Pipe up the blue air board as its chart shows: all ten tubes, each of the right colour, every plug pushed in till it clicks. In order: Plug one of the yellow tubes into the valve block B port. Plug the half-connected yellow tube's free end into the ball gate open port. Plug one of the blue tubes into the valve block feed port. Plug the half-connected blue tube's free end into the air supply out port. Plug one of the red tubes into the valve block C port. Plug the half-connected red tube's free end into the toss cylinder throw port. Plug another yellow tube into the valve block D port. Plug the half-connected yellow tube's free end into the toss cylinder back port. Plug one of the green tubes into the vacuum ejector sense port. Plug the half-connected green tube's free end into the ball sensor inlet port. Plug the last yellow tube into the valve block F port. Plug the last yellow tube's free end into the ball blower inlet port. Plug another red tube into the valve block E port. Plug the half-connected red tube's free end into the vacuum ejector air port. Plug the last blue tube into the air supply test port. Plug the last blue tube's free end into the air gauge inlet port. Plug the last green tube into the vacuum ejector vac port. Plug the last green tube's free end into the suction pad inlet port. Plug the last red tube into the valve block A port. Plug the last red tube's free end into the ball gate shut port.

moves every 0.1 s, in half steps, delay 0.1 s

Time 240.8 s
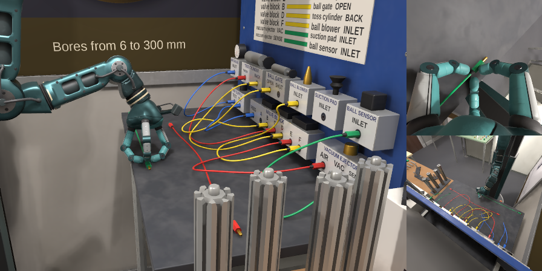C520 R467593458509585448422473443017t500483636i515509636m485509636e390549448

R502510500t500504500i496498500m504498500
R504510498500500500500t500504500i496498500m503498500
R502510498t500504500i496498500m503498501
Rt500504500i500500501m503498501
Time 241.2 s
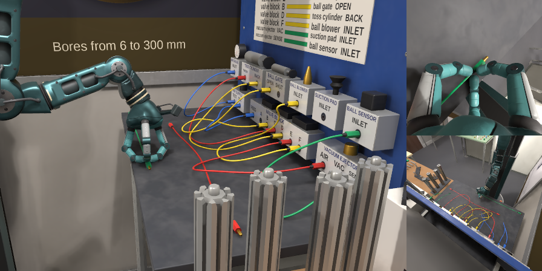C520 R467593458509585448422474443008t500489636i512507636m490506635e390549448

Rt500499500m503498501
Rt500502498i497498498m502499498
R500504498t500503498i495497497m503498497
R502496498
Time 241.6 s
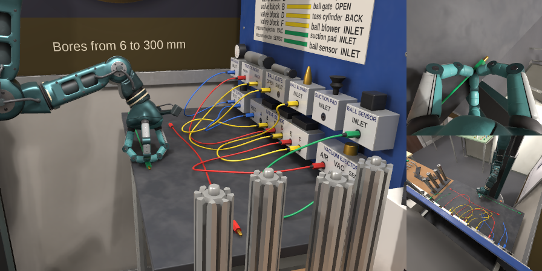C520 R467593458509585448423473443006t500489636i511507635m491505636e390549448

R502482498m503498497
R500466498t500504497m505497496
R498452500t500505497i497498499m506497496
R500448500i497498498m507496495
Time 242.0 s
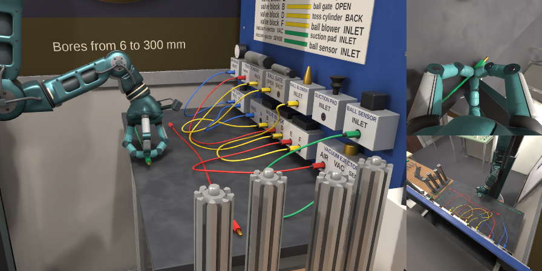C520 R467587458509585448422474443003t500490636i507504633m491505636e391549449

R500464500t500506497i496498498
R500486500t500506496i496498498m508495494
Rt500507496m509495494
Rt500508495i495497497m510494493
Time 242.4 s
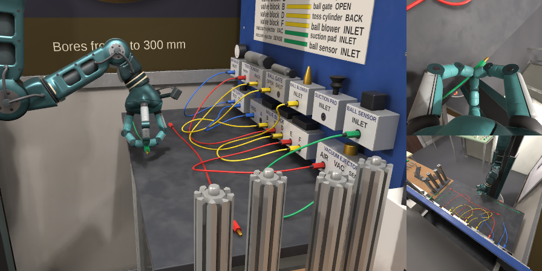C520 R467582458509585448422474443001t500490636i506503633m491505636e392550449

R502498498500498500500i494497496m511494492
R513484493500490502500t500509494i493496495m512493491
R530468483498482502500t500510493i493496494m512493490
R554464467498474504500i492495494m513492490
